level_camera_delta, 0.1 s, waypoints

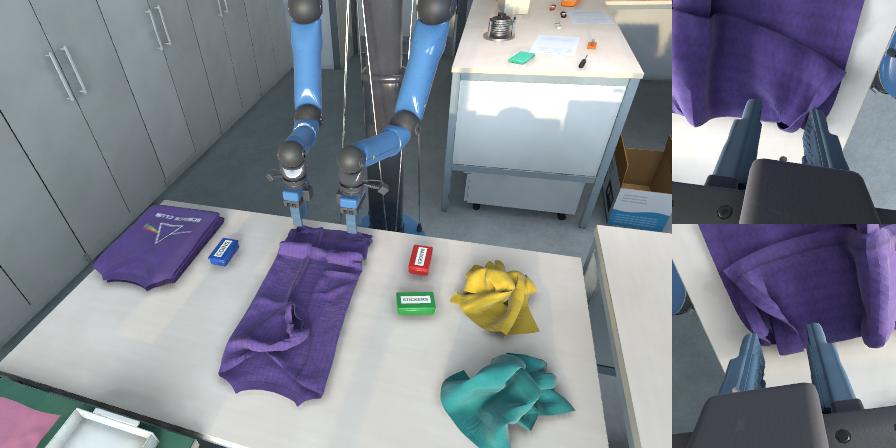R -178 834 1073, -1 100 -3, -32 -3 -95, 35. L -13 834 1021, -1 100 -3, 32 3 95, 35. Base. Camera 1713, -5 63 78, 100 8 0

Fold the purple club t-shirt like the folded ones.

R512501525503500499504 L507501526501500500504 B500500500
